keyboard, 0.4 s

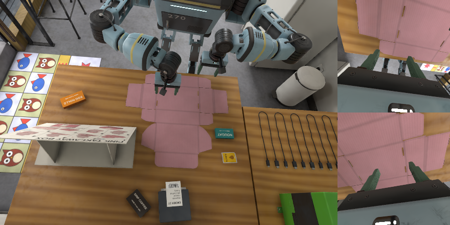R 49 793 470, -1 100 0, -100 -1 3, 80. L 248 754 563, -5 100 1, -100 -5 6, 75. Base. Camera 889, 7 91 41, 100 -8 0

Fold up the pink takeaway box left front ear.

R> d10 f38 s1 L> d28 f75 w19 q1 j1
